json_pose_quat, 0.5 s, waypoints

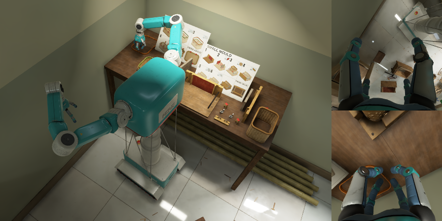R 472 -448 119, 3 3 -100, 97 24 4, 27, tips 0 -20 123, 20 0 123, 0 21 123, -20 0 123. L 285 419 294, 0 0 -100, 1 -100 0, 126, tips 0 73 123, 73 0 123, 0 -73 123, -73 0 123. Base. Camera -593 795 1461, 31 -51 -80, -81 -58 6
{"right": {"position": [0.472, -0.448, 0.119], "rotation": [0.002, 0.616, 0.787, 0.022], "gripper": 0.027, "thumb": [0.000, -0.020, 0.123], "index": [0.020, 0.000, 0.123], "middle": [0.000, 0.021, 0.123], "ring": [-0.020, 0.000, 0.123]}, "left": {"position": [0.285, 0.419, 0.294], "rotation": [0.000, 1.000, 0.003, -0.001], "gripper": 0.126, "thumb": [0.000, 0.073, 0.123], "index": [0.073, 0.000, 0.123], "middle": [0.000, -0.073, 0.123], "ring": [-0.073, 0.000, 0.123]}, "base": [0.000, 0.000, 0.000]}

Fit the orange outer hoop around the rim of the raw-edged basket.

{"right": {"position": [0.532, -0.500, 0.081], "rotation": [0.001, 0.388, 0.922, -0.002], "index": [0.021, 0.000, 0.123], "middle": [0.000, 0.020, 0.123]}, "left": {"rotation": [0.000, 1.000, 0.000, -0.001]}, "base": [0.000, 0.000, -0.001]}
